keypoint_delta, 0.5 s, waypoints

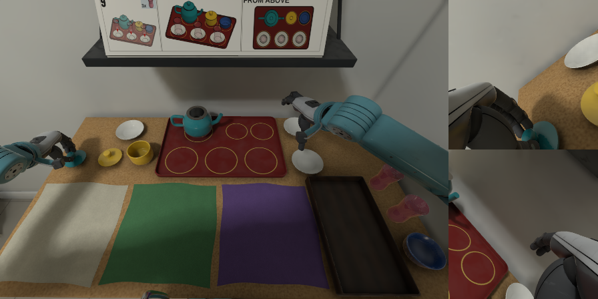R 204 419 420, -5 97 25, -16 -26 95, 96, tips 15 -31 112, 21 124 112, 4 125 113. L -487 496 367, -6 97 22, 25 23 -94, 15, tips 15 -33 124, 21 -63 125, 4 -62 125. Base. Head 0 52. Camera 532, 0 79 61, 100 0 0

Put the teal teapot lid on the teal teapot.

R500500500t500500500i500501499m500500500 L500491500496496514503502488t501492498i499507498m500502500 B500500500
